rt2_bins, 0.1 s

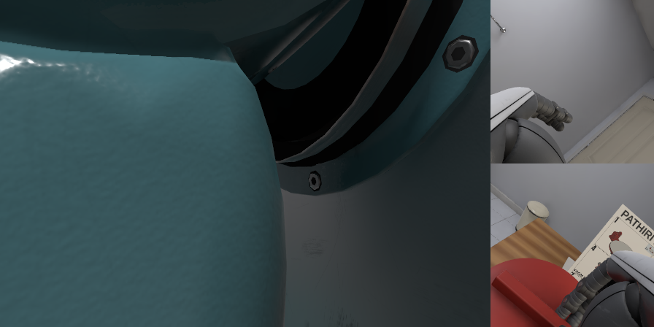R 494 -110 196, -3 6 -100, 93 36 0, 8, tips 16 29 124, 22 51 126, 5 52 125. L 408 184 334, 55 -82 17, -81 -57 -12, 96, tips 15 12 123, 21 -106 124, 4 -106 125. Base. Camera -53 238 466, 88 -43 -21, -43 -90 4

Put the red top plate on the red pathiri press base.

0 128 128 128 128 128 128 255 128 128 128 128 128 128 128 128 128 128 128 128 128 128 128 0 128 128 128 128 128 128 128 128 128 128 127 128
